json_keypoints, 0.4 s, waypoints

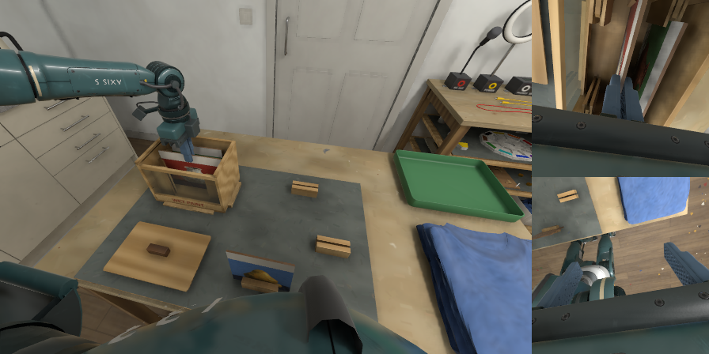R 284 -304 514, 0 0 -100, 0 -100 0, 110. L 515 328 146, 0 0 -100, 100 0 0, 3. Base. Head 13 45. Camera 109 18 523, 69 16 -70, 22 -98 0
{"right": {"points": [284.1, -304.1, 633.8, 284.1, -239.0, 513.9, 284.2, -369.0, 513.8]}, "left": {"points": [515.2, 327.3, 265.6, 526.6, 327.7, 145.6, 503.5, 327.7, 145.7]}, "base": [0.0, 0.0, 0.000], "head": [0.220, 0.780]}

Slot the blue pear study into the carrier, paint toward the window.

{"right": {"points": [284.3, -304.1, 633.8, 284.3, -239.0, 513.8, 284.3, -369.0, 513.8]}, "left": {"points": [515.2, 327.2, 265.6, 537.1, 327.6, 145.6, 493.0, 327.6, 145.6]}, "base": [0.0, -0.1, 0.000], "head": [0.217, 0.780]}
